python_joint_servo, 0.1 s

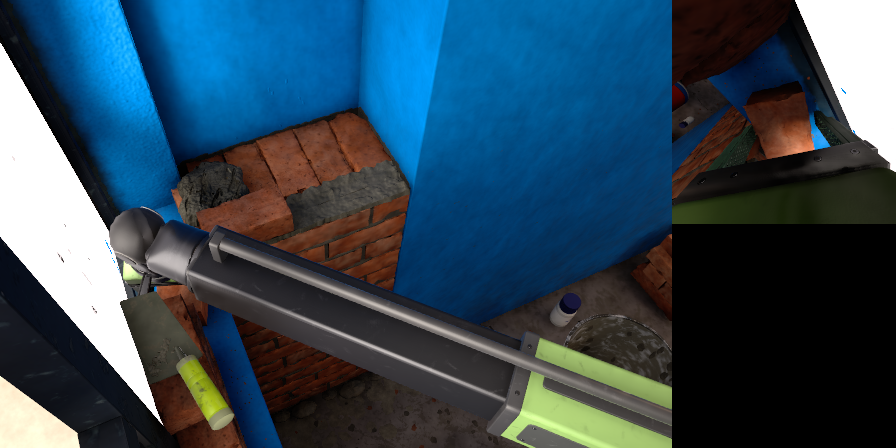R joints -42 367 -11 -85 -117, 754 580 36, 20 -7 -98, 34 94 0, 100. Torso joints 674. Camera 219 539 944, 50 -23 -83, -41 -91 1
arm.servo_j([-0.741, 0.367, -0.188, -1.475, -2.042])
arm.gripper.move(0.100)
torso.move(0.674)

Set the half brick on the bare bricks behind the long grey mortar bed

arm.gripper.move(0.060)
